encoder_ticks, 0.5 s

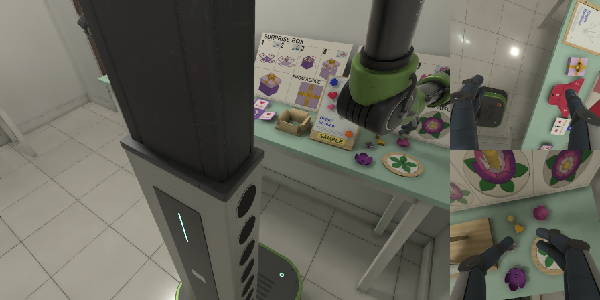R joints 22 4 80 45 -81 58, 543 -309 907, 38 -3 -93, -9 -100 0, 36, tips 0 -28 145, 12 26 147, -12 26 147. L joints 81 14 88 41 -81 109, 244 726 1025, 8 12 -99, 98 18 10, 126, tips 0 75 145, 12 -74 147, -12 -74 147. Torso joints 815. Base. Camera -352 -270 1446, 59 47 -65, 58 -81 -7
2302,2096,2957,2565,1126,2712,36,0,-28,145,12,26,147,-12,26,147,2967,2209,3052,2516,1127,3287,126,0,75,145,12,-74,147,-12,-74,147,815,0,0,2048

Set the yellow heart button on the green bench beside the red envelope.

2240,2190,2779,2518,1218,2888,37,0,-28,146,12,27,147,-12,27,147,2967,2209,3052,2515,1127,3287,126,0,75,145,12,-74,147,-12,-74,147,815,0,0,2048
